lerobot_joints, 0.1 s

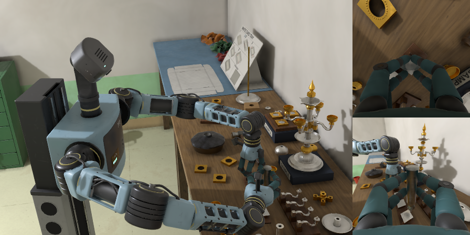R joints 97 36 -126 75 -137 -49 -40, 609 -41 185, 26 97 -2, 97 -26 3, 14, tips 19 -14 131, 19 17 130, -19 16 130, -19 -15 130. L joints 71 31 -69 73 71 -96 -90, 568 190 42, 0 0 -100, 62 79 0, 0, tips 19 6 130, 19 -10 130, -19 -14 130, -19 12 130. Torso joints 587. Base. Camera 536 -1168 967, -16 88 -45, 99 14 -6
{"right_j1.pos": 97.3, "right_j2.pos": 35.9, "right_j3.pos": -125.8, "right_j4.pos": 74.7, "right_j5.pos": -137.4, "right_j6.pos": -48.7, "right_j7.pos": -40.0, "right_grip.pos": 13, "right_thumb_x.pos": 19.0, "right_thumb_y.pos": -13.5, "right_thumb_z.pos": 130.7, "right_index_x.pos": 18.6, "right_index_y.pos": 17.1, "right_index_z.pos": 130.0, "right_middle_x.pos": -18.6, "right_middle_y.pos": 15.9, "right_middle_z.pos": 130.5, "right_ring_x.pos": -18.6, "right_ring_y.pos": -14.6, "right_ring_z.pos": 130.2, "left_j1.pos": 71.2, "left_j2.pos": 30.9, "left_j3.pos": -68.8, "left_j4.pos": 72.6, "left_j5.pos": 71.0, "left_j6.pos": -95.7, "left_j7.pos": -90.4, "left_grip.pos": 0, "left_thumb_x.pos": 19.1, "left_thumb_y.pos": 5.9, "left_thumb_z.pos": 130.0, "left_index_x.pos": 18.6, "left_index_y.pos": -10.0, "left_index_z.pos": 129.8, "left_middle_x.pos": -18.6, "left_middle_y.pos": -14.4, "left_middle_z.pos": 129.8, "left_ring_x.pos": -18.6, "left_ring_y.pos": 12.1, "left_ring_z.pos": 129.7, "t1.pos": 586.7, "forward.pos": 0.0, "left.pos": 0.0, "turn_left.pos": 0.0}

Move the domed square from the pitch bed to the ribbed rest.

{"right_j1.pos": 97.4, "right_j2.pos": 36.0, "right_j3.pos": -125.8, "right_j4.pos": 74.8, "right_j5.pos": -137.4, "right_j6.pos": -48.6, "right_j7.pos": -40.1, "right_grip.pos": 0, "right_thumb_x.pos": 18.7, "right_thumb_y.pos": 14.9, "right_thumb_z.pos": 114.7, "right_index_x.pos": 17.6, "right_index_y.pos": -25.0, "right_index_z.pos": 99.0, "right_middle_x.pos": -19.6, "right_middle_y.pos": -27.1, "right_middle_z.pos": 98.5, "right_ring_x.pos": -19.6, "right_ring_y.pos": 27.5, "right_ring_z.pos": 97.1, "left_j1.pos": 70.0, "left_j2.pos": 31.5, "left_j3.pos": -68.9, "left_j4.pos": 73.4, "left_j5.pos": 70.4, "left_j6.pos": -94.0, "left_j7.pos": -90.6, "left_grip.pos": 0, "left_thumb_x.pos": 18.9, "left_thumb_y.pos": 3.5, "left_thumb_z.pos": 128.9, "left_index_x.pos": 18.6, "left_index_y.pos": -7.7, "left_index_z.pos": 128.8, "left_middle_x.pos": -18.6, "left_middle_y.pos": -11.6, "left_middle_z.pos": 128.9, "left_ring_x.pos": -18.6, "left_ring_y.pos": 9.6, "left_ring_z.pos": 128.9, "t1.pos": 586.8, "forward.pos": 0.0, "left.pos": -0.1, "turn_left.pos": 0.0}
